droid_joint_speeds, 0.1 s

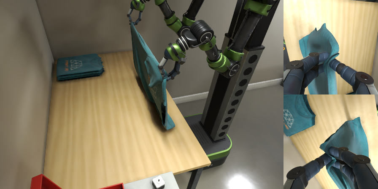R joints 6 13 133 -4 -89 -169, 559 -272 1237, 31 3 -95, -91 30 -29, 0, tips 0 -6 144, 12 4 147, -12 4 146. L joints 16 10 130 17 -84 162, 559 312 1205, 31 3 -95, 94 -14 31, 0, tips 0 4 144, 12 -11 146, -12 -10 146. Torso joints 780. Base. Camera 874 994 1716, -22 -74 -64, -96 28 1

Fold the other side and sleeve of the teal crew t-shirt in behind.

[0.00, 0.02, -0.01, 0.00, -0.02, 0.00, 1.00, 0.000, 0.000, 0.000, 0.000, 0.000, 0.000, 0.000, 0.000, 0.000, 0.00, 0.01, -0.01, 0.00, -0.01, 0.00, 1.00, 0.000, 0.000, 0.000, 0.000, 0.000, 0.000, 0.000, 0.000, 0.000, -0.002, 0.000, 0.000, 0.00]
